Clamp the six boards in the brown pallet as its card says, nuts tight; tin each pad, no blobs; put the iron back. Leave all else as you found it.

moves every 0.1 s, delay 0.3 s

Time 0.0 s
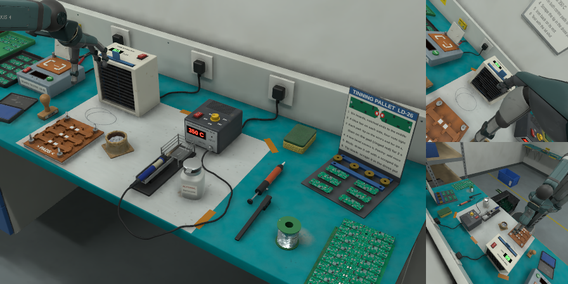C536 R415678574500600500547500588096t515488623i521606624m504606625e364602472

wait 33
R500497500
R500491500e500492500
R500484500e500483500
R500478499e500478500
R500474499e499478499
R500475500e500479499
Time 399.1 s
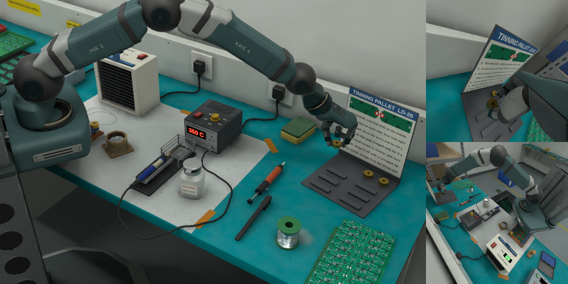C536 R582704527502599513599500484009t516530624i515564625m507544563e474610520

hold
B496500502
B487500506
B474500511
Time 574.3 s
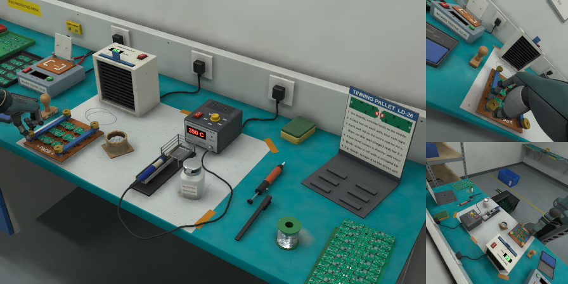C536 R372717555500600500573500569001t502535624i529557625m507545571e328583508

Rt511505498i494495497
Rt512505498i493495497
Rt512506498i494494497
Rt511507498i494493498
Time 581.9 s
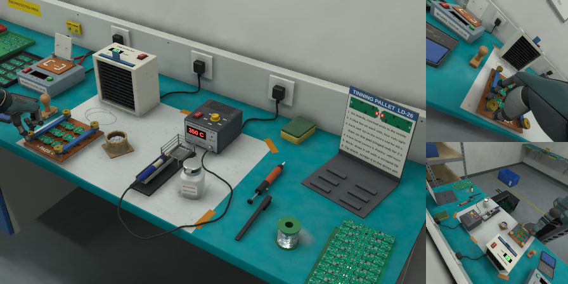C536 R372717555500600500573500569002t501535624i530557625m507545571e328583508

Rt509504499i494495497
Rt510505498i494495497
Rt511505498i494495497
Rt511506498i494494497
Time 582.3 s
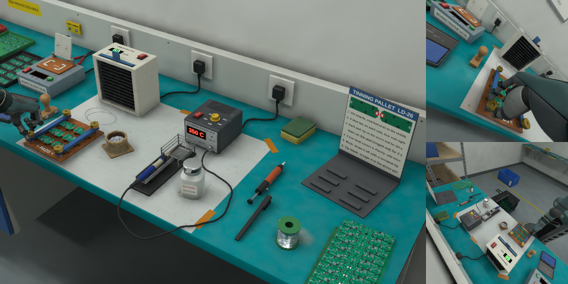C536 R372717555500600500573500569003t503533624i527558625m507545571e328583508

Rt511507498i494493498
Ri495492498
Rt508509498
Rt504499500i498502500
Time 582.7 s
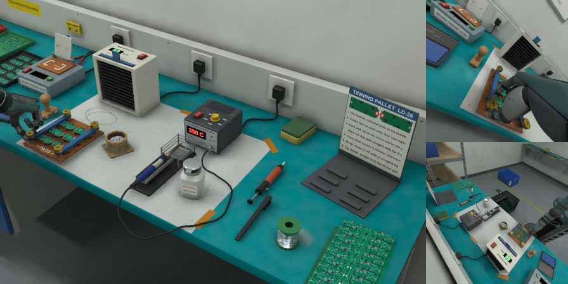C536 R372717555500600500573500569009t511530624i520562625m507545571e328583508

Rt502496500i498505500
Rt501495499i499505499
Rt495497499i504503499
Rt489501500i511499500
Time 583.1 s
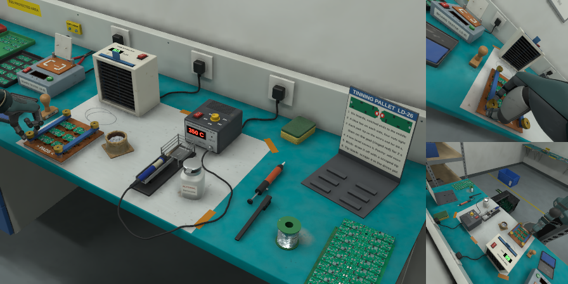C536 R372717555500600500573500569012t516527625i515564626m507545571e328583508

Rt485506500i515495500
Rt487508500i513493500
Rt494509500i505492500
Rt502509500i498491499
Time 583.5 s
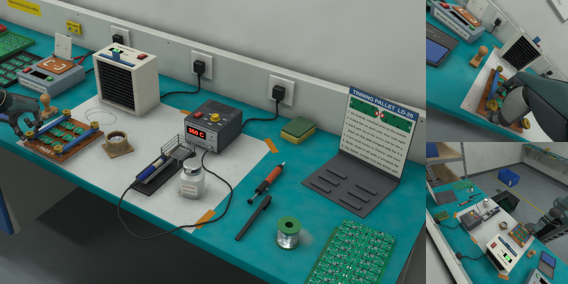C536 R372717555500600500573500569014t506526624i525566625m507545571e328583508

Rt508510499i494490498
Rt509506500
Ri496495498
Rt508504500i495495498
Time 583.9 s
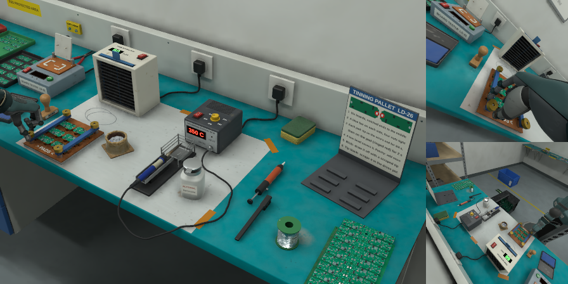C536 R372717555500600500573500569000t502536624i529557625m507545571e328583508

Rt509504499i495495498
Rt510504498i494495497
Rt511505498i494495497
Rt511506498i493494497
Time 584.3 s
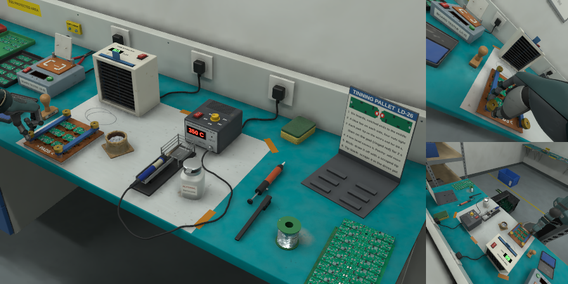C536 R372717555500600500573500569003t504534625i526559625m507545571e328583508

Rt511507498i494493498
hold
Rt505500500i497501500
Rt503497500i498504500
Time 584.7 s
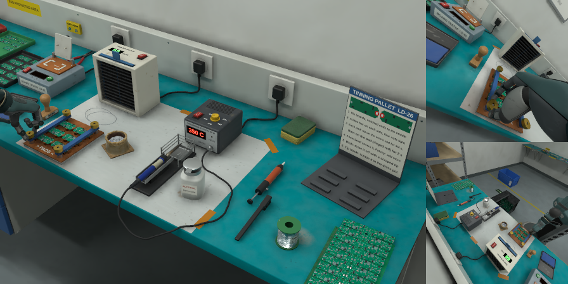C536 R372717555500600500573500569009t511529625i518562625m507545571e328583508

Rt503496499i499505499
Rt499497499i502504499
Rt491499500i508501500
Rt485504500i513497500
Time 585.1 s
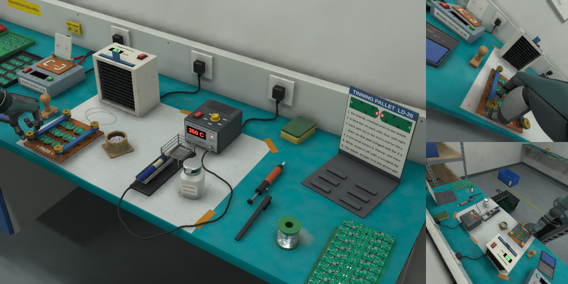C536 R372717555500600500573500569014t516526625i515565625m507545571e328583508

Rt484507500i514493500
Rt491509500i509492500
Rt500509499i501491499
Rt506510499i495490498
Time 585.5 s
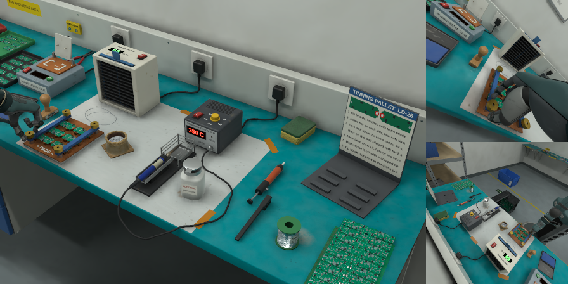C536 R372717555500600500573500569012t503528624i528564625m507545571e328583508

Rt508509499i494490498
Rt508505500i496494498
Ri496495498
Rt508504500
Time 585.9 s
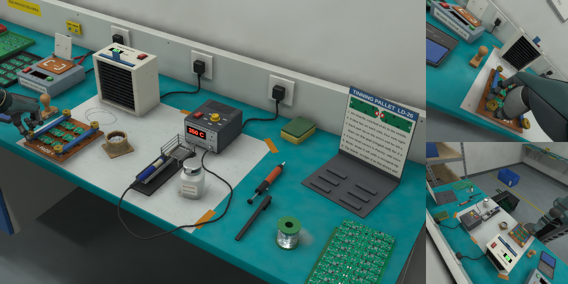C536 R372717555500600500573500569000t502535624i529557625m507545571e328583508

Rt508504499i495495498
Rt508504499
Rt509505499i496495498
Ri496494498
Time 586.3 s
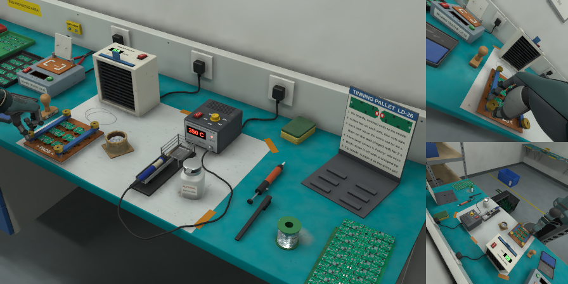C536 R372717555500600500573500569003t503534624i527558625m507545571e328583508

Rt509506498i496494497
hold
Rt504506499i498495498
Rt501500499i501501499
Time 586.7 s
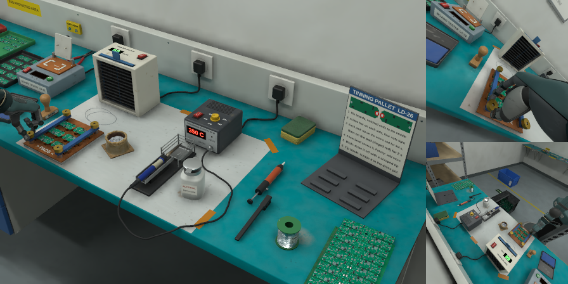C536 R372717555500600500573500569006t506531624i523560625m507545571e328583508

Rt498496500i502505500
Rt500496500
Rt502496500i498504500
Rt506497500i495503500
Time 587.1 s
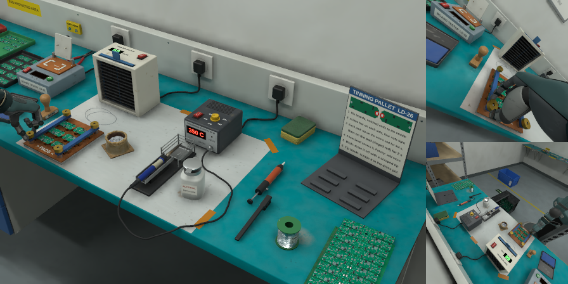C536 R372717555500600500573500569010t507529624i523563625m507545571e328583508

Rt508497500i493502500
Rt499500500i501500500
Rt501500500i498501500m500499502
Rt503500500i497501500m499499504
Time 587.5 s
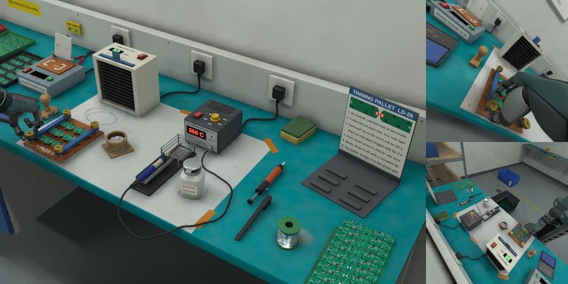C536 R372717555500600500573500569016t511525624i519567625m507545571e328583508

hold
hold
Rt501504500i499497500
hold
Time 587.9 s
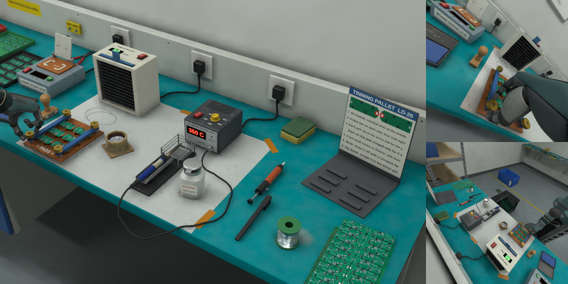C536 R372717555500600500573500569016t514525624i516568625m506543574e328583508

hold
Rt500499500i500496500
hold
Ri500496500
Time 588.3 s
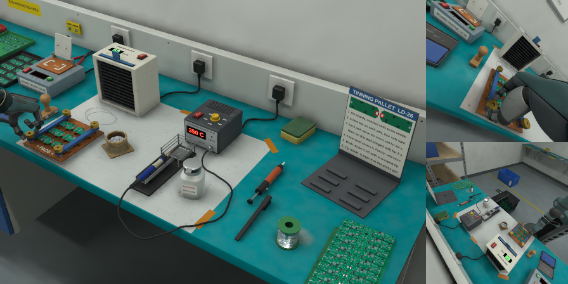C536 R372717555500600500573500569013t515527624i516566625m506543574e328583508

Rt500502500i500499500
Rt500506499i500496499m500500498
Rt500507499i500495498m500500497
hold
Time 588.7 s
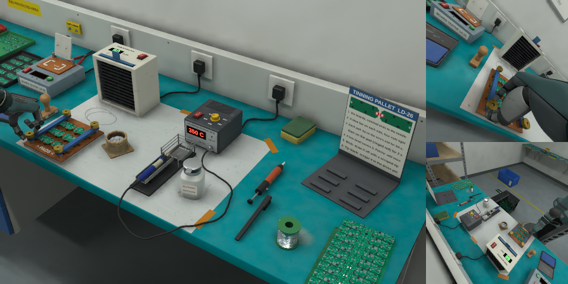C536 R372717555500600500573500569013t515526624i516564625m506543574e328583508

Rt501507499i501494499m500500497
Ri501494499m500500497
Rm500500497
Ri501493498m500500497
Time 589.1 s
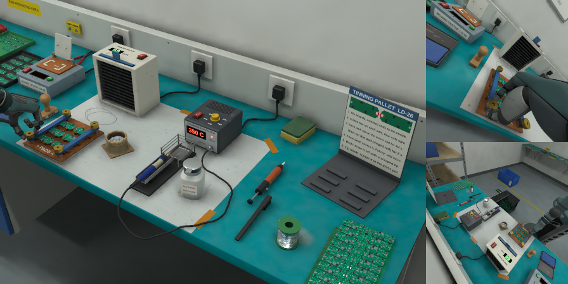C536 R372717555500600500573500569011t515528624i515563625m506544571e328583508

Rm500500497
Rt501507498m500500497
Rm500500497
hold
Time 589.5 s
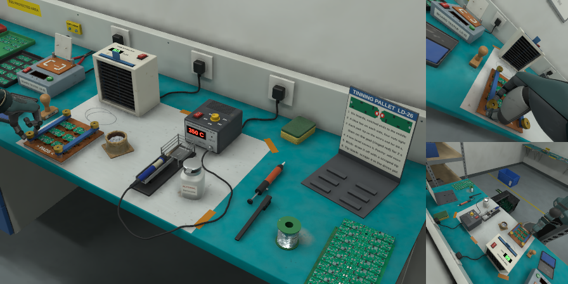C536 R372717555500600500573500569010t515528624i516563625m506544568e328583508

Rm500501497
hold
hold
Rt501504499i501496499m500499502
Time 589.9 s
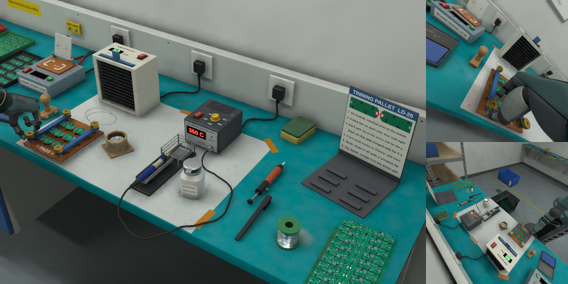C536 R372717555500600500573500569010t515528624i516563625m506544564e328583508

Rt500496500i500504500m500499503
Rt498495500i501505500m500499504
Rt494497500i506503500m500500503
Rt488502500i511498500m500500503
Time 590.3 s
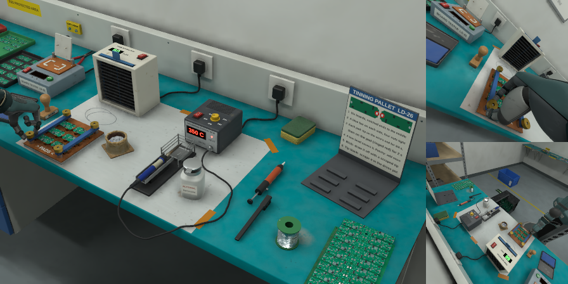C536 R372717555500600500573500569012t515527624i516564625m506544565e328583508

Rt486506500i514494500
Rt489508500i510492500m500500502
Rt496509500i503492499
Rt504510499i497491498
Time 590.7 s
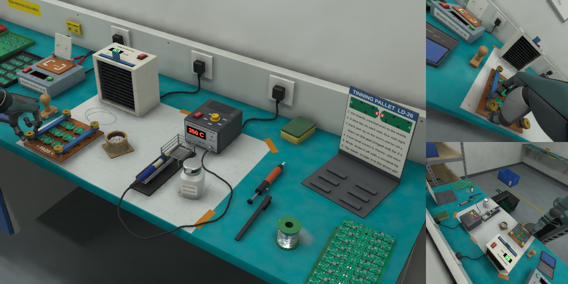C536 R372717555500600500573500569013t504526624i527565625m506544568e328583508

Rt508510499i494490498m500500501
Rt508505500i495493499
Rt507503500i495494498
Rt508503500i495495498m500500501
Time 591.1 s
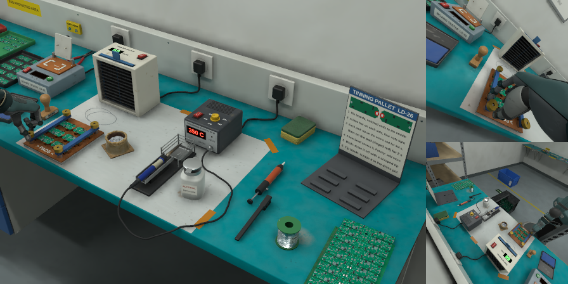C536 R372717555500600500573500569000t502536624i529557625m506544570e328583508

Rt509504499i494495497
Rt510504498i494495497
Rt511505498i494495497
Rt511506498i494494497
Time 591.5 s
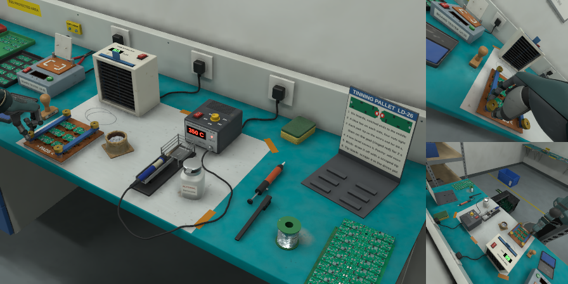C536 R372717555500600500573500569003t504533624i526559626m506544571e328583508

Rt511507498i495493498
hold
Rt505499500i498502500
Rt503496500i498504500
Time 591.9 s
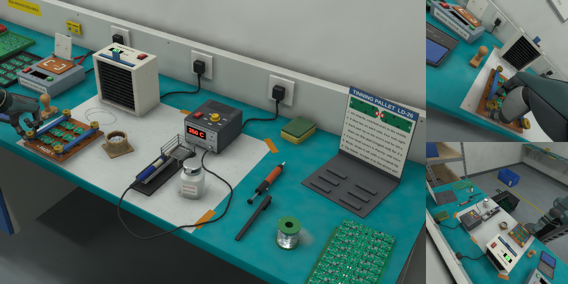C536 R372717555500600500573500569009t512529624i518562625m506544571e328583508

Rt502495500i499505500
Rt497496500i503504500
Rt489500500i509500500
Rt484505500i514495500
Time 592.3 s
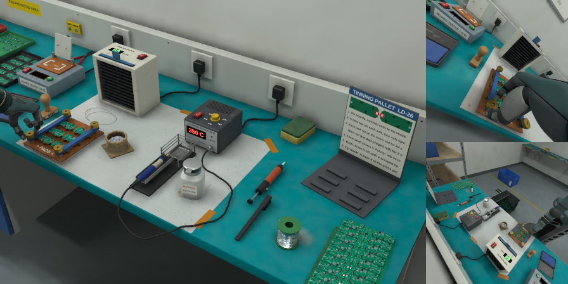C536 R372717555500600500573500569014t516526624i515566625m506544571e328583508

Rt485508500i513492500
Rt493509499i507492499
Rt501509499i499491498
Rt507510499i495490498
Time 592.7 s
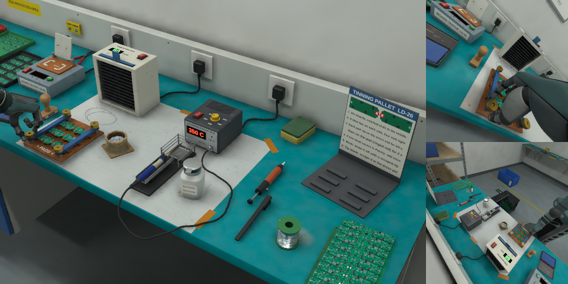C536 R372717555500600500573500569011t501528625i529563626m506544571e328583508

Rt509506500i495493498
hold
Rt507504500i495495498
Rt508504499i494495498
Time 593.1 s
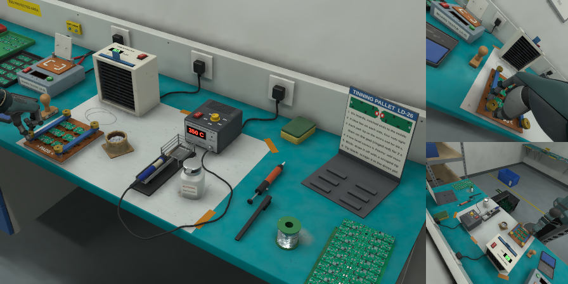C536 R372717555500600500573500569000t502535624i529556625m506544571e328583508

Rt510503499i494496498
Rt511504498i493495497
Rt512505498i494494497
Rt511507497i494493497
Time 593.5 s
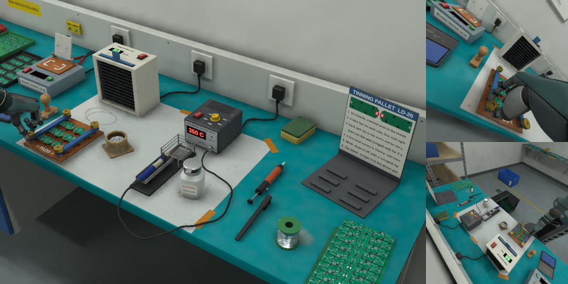C536 R372717555500600500573500569004t505533624i525559626m506544571e328583508

Rt510508498
Rt506500500i497501500
Rt503498500i498503500
Rt502496500i499505500
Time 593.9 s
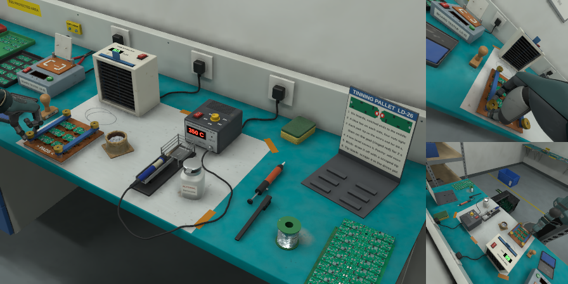C536 R372717555500600500573500569010t513528624i517562625m506544571e328583508

Rt499496500i501504500
Rt492498500i507502500
Rt486503500i513497500
Rt484507500i514493500
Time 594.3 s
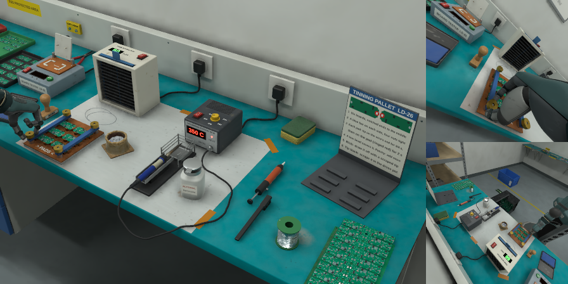C536 R372717555500600500573500569015t516525624i515566625m506544571e328583508

Rt490509500i510492500
Rt498509499i502492499
Rt505510499i496491498
Rt508510499i494490498
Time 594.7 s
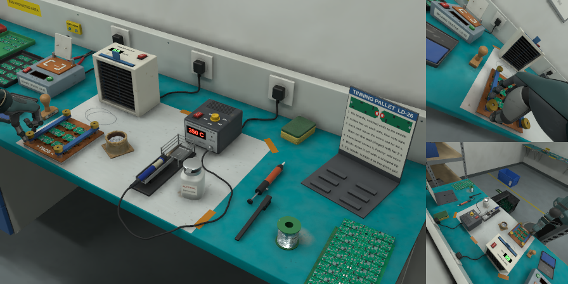C536 R372717555500600500573500569008t500529625i531561626m506544571e328583508

Rt508505500i495494498
hold
Rt508504499i495495497
Rt509504499i494495498
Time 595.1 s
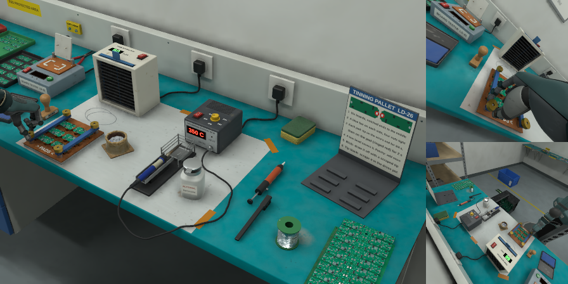C536 R372717555500600500573500569000t502535624i529557625m506544571e328583508

Rt511504498i493495497
Rt512505498i493495497
Rt512506497i494494497
Rt511508498i495493498
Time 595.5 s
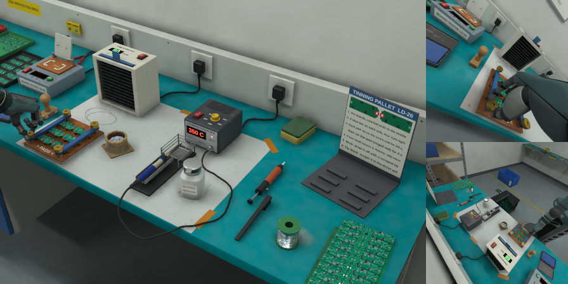C536 R372717555500600500573500569005t505532624i524560625m506544571e328583508

hold
Rt505499500i498502500
Rt503496500i499504500
Rt502495500i499505500
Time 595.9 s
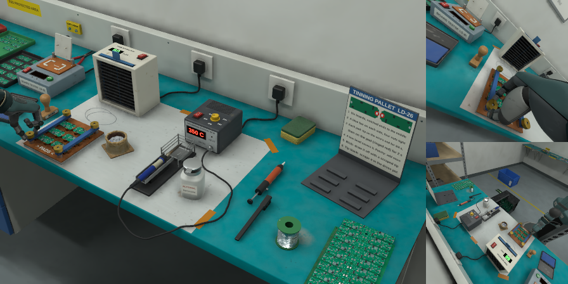C536 R372717554500600500573500569010t513528624i516563625m506544571e328583508

Rt496497500i504503500
Rt489501500i511499500
Rt484506500i515494500
Rt486508500i513492500
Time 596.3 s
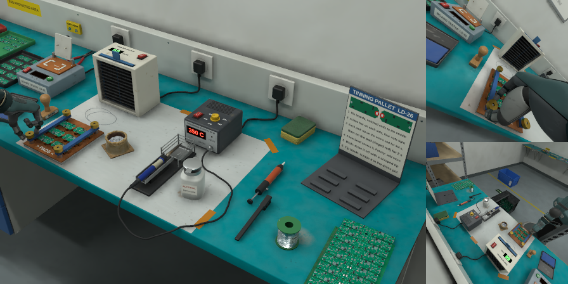C536 R372717555500600500573500569017t515524624i516567625m506544571e328583508

Rt494509499i505492499
Rt503510499i498491498
Rt508510499i494490498
Rt509506500
